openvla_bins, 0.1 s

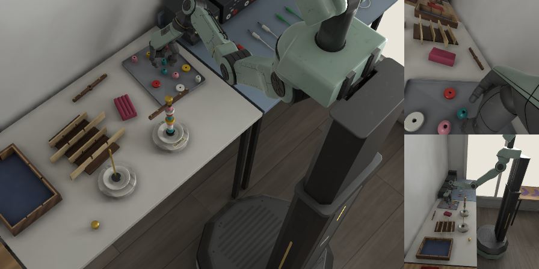R -146 -273 2115, 0 67 74, -99 9 -8, 22, tips 20 28 149, 20 84 150, 8 52 89, -13 48 80. Base. Camera 1726, 2 -52 -85

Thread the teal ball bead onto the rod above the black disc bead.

128 132 133 128 128 128 48 128 128 128 128 128 128 128 128 128 128 128 128 128 128 128
